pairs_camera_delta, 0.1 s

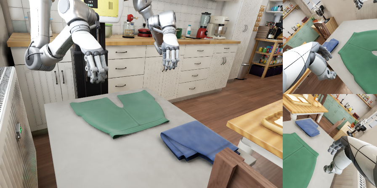R -162 -64 583, -8 91 41, 66 36 -66, 51, tips 13 18 134, 25 86 135, 6 84 135, -11 84 131. L 122 -143 818, -7 90 42, -19 -43 88, 51, tips 13 -17 134, 25 -84 136, 6 -84 135, -11 -84 131. Base. Camera 414, 7 -91 -41

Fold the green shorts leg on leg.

R: position x=+44 y=+8 z=+18 rotation rx=+0.9 ry=-7.5 rz=-3.9 grip=-5 thumb thumb_x=+0 thumb_y=+2 thumb_z=+0 index index_x=+0 index_y=-5 index_z=+0 middle middle_x=+0 middle_y=-3 middle_z=+0 ring ring_x=+0 ring_y=-2 ring_z=+0 | L: position x=-12 y=+15 z=+22 rotation rx=-1.2 ry=+6.2 rz=+3.1 grip=-6 thumb thumb_x=+0 thumb_y=+0 thumb_z=+1 index index_x=+0 index_y=+2 index_z=+0 middle middle_x=+0 middle_y=+3 middle_z=+0 ring ring_x=+0 ring_y=+2 ring_z=+0 | base forward=+0 left=+0 turn_left=+0.0
